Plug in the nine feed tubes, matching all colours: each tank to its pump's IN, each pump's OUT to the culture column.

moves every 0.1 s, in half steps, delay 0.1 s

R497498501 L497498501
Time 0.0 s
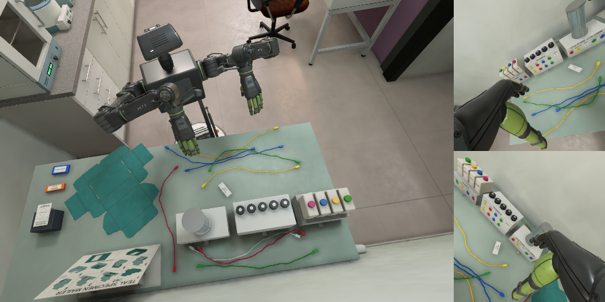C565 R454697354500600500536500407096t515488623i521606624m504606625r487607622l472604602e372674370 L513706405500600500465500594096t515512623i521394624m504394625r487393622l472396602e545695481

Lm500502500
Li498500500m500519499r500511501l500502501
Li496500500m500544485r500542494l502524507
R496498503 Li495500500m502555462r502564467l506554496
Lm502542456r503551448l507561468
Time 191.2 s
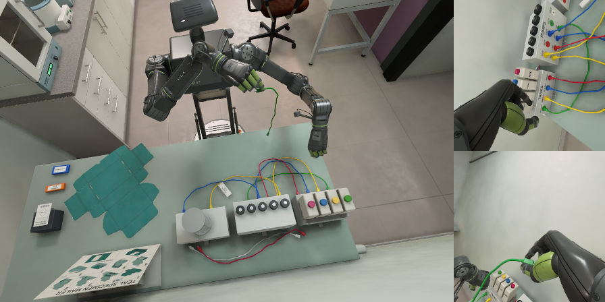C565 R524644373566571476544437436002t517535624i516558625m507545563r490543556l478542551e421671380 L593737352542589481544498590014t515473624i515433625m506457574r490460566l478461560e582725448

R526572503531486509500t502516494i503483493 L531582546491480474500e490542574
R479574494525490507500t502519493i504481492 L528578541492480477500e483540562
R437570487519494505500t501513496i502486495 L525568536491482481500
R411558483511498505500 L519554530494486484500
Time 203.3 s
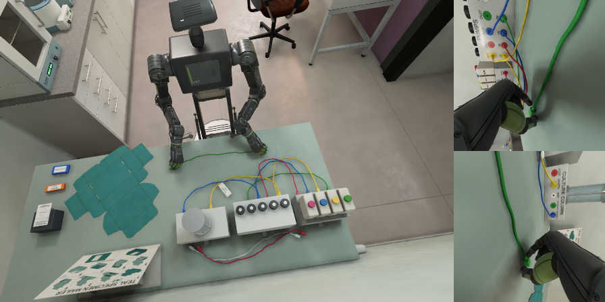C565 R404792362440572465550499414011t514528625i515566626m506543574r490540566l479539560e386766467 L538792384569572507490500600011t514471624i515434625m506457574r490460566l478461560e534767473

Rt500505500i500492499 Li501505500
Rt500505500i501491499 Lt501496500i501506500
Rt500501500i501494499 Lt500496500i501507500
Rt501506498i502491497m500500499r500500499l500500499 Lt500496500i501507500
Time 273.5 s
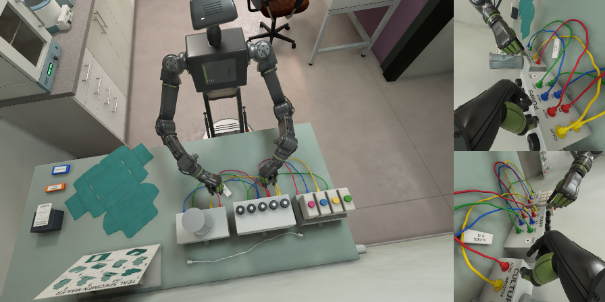C565 R473758312508579439600492503014t515527624i515567626m507543574r490540566l479539559e405740399 L535748319514576437597501523014t515473624i516433625m507456574r490460566l479461560e563742418

R501432496518530488500 L502432494505486505500
R501432496518530488500 L505436495505484505500
R502434494518530488500 L511444499507484504500
R502432494518530488500 L520454503507484504500
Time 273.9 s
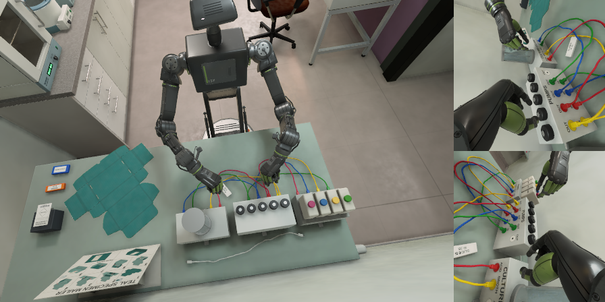C565 R473742310503587452596483475014t515527624i515567626m507543574r490540566l479539559e408735394 L536733317519580443593503535014t515473624i516433625m507456574r490460566l479461560e562735412

R502434494520530487500 L525462509505482503500
R502434494518530486500 L531470515505482503500
R499434496518530488500 L538478519507484504500
R499434496520530489500 L546486523507484504500
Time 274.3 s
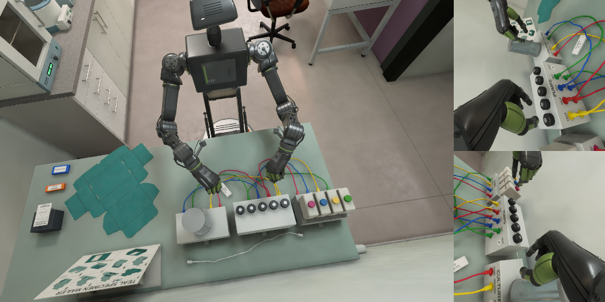C565 R473729309502593464585480452014t515527624i515567626m507543574r490540566l479539559e412728389 L543726319524584450588503547014t515473624i516433625m507456574r490460566l479461560e564730409

R502432494520532489500 L549492526507482506500
R500434494518530488500 L550496528507482506500
R497436495518530488500 L554498529507482504500e515504512
R491442495518530488500 L552496529507482504500
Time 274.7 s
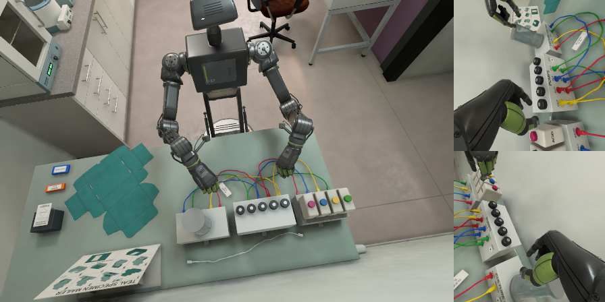C565 R473715308504597478570482431014t515527624i515567626m507543574r490540566l479539559e417718384 L554725325526587458581504559014t515473624i516433625m507456574r490460566l479461560e569730412

R483452495518530488500 L550496528507482504500
R472464495518530488500e501462488 L550496528507482504500
R464474494518530488500e488468492 L550496528507482504500
R452484493518530488500 L550498528507482504500
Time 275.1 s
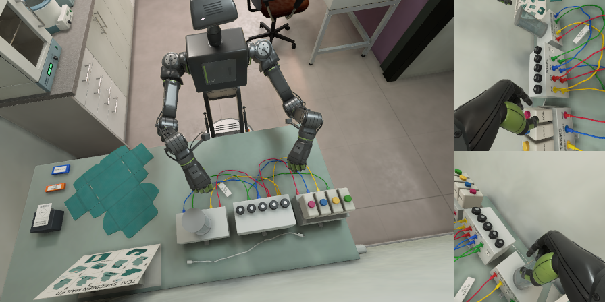C565 R470705307509599490550487415014t515527624i515567626m507543574r490540566l479539559e419709381 L566725331528590467572503570014t515473624i516433625m507456574r490460566l479461560e573731415

R444492493518530488500 L550496528507482504500
R441498494518530488500 L550496528507484504500
R442498493518530488500 L550496528505484503500
R444498493518528488500 L547498525505484503500
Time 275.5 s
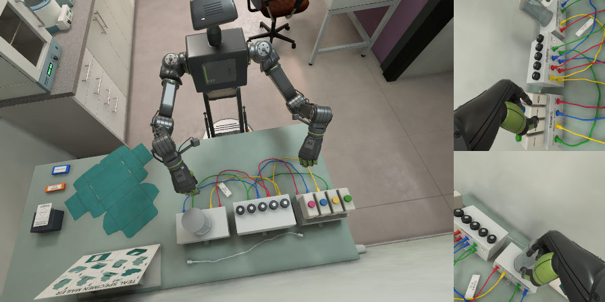C565 R460704306517599500531495405014t515527624i515567626m507543574r490540566l479539559e415706380 L576725336529592475563501577014t515473624i516433625m507456574r490460566l479461560e578730418

R451498497515524490500 L541496524505486503500
R463498498510518492500 L530496519506488502500
R483498502505508497500 L512498509
L501498502
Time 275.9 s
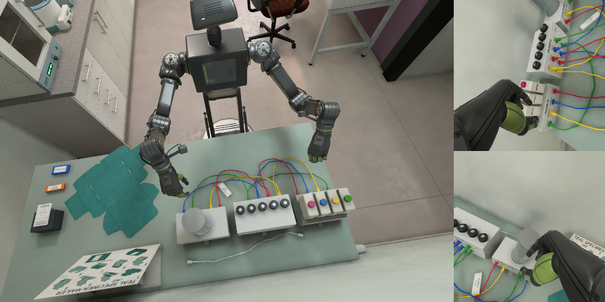C565 R449704304525596508512505401014t515527624i515567626m507543574r490540566l479539559e412704380 L586724341529594482554499584014t515473624i516433625m507456574r490460566l479461560e582729421

R499498502
hold
B502499500
B507498500
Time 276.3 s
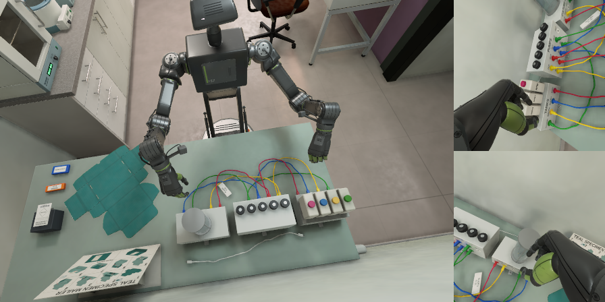C565 R449704304525596508512505401014t515527624i515567626m507543574r490540566l479539559e412704380 L586725341529594482554499584014t515473624i516433625m507456574r490460566l479461560e582729421

B515495500
B523492500
B531489501
L495498496500500500500 B537487501
